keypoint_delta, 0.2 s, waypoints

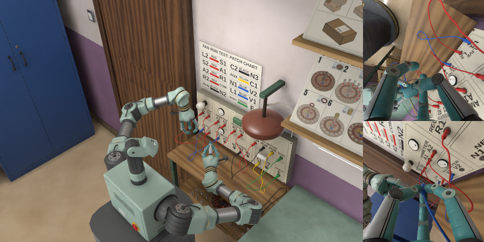R 64 1352 1434, 4 -14 99, 1 99 14, 6, tips 0 -12 146, 10 5 147, -9 5 146. L -38 1321 1543, 18 98 -6, -6 8 100, 29, tips 0 -29 103, 16 -9 146, -17 -10 146. Base. Camera 1551, -4 63 78, 100 7 0

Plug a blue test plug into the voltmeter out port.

R503500497500504500500495499t500516491i480487486m519489486 L504499496499499497499500506t500500500i500500500m500500500 B499514500
